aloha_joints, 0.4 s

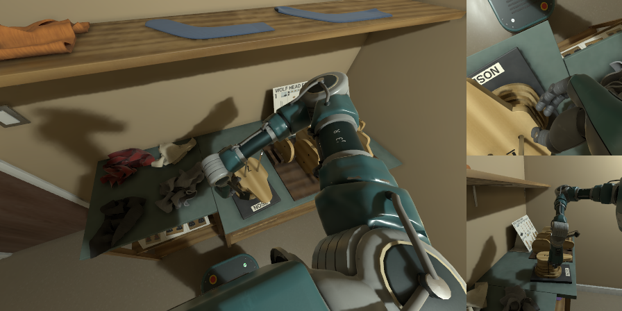R joints 91 34 -123 124 62 -75 -19, 387 -139 146, 39 -67 -63, -25 58 -77, 23, tips 15 28 125, 24 66 125, 7 66 125, -10 40 66, -22 39 59. Torso joints 810. Base. Head -20 53. Camera 123 -29 723, 56 -20 -80, -34 -94 0
[1.586, 0.596, -2.152, 2.164, 1.085, -1.303, -0.338, 0.24, 0.015, 0.028, 0.125, 0.024, 0.066, 0.125, 0.007, 0.066, 0.125, -0.010, 0.040, 0.066, -0.022, 0.039, 0.059, 0.810, 0.000, 0.000, 0.000, -0.351, 0.930]

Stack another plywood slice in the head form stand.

[1.744, 0.748, -2.014, 2.296, 1.274, -1.271, -0.393, 0.27, 0.015, 0.026, 0.125, 0.024, 0.067, 0.125, 0.007, 0.067, 0.125, -0.010, 0.040, 0.066, -0.021, 0.039, 0.059, 0.815, 0.000, 0.000, 0.000, -0.350, 0.929]
